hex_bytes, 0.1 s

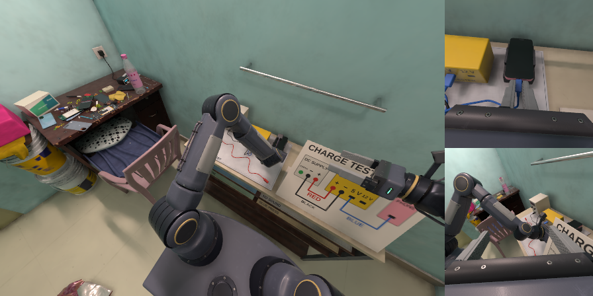R 340 362 233, -65 27 71, 76 30 58, 110. L 296 658 491, 42 64 64, 84 1 -55, 12. Base. Camera 1436, 0 79 61, 100 0 0

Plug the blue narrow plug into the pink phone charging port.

8007FB7FF8008008000007FD7FA7FF800800800C1B800800800
